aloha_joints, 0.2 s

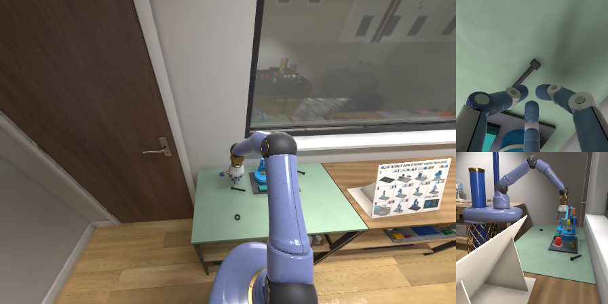R joints 7 49 18 90 -21 41 27, 588 55 888, 6 1 -100, 99 -10 5, 12, tips 0 -14 147, 12 7 147, -12 7 147. Torso joints 591. Base. Camera 24 145 1623, 75 -6 -66, -8 -100 0
[0.118, 0.852, 0.322, 1.576, -0.370, 0.716, 0.473, 0.09, 0.000, -0.014, 0.147, 0.012, 0.007, 0.147, -0.012, 0.007, 0.147, 0.591, 0.000, 0.000, 0.000]

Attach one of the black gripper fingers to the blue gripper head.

[0.081, 0.924, 0.343, 1.473, -0.371, 0.805, 0.426, 0.09, 0.000, -0.014, 0.147, 0.013, 0.007, 0.147, -0.013, 0.007, 0.147, 0.591, 0.000, 0.000, 0.000]
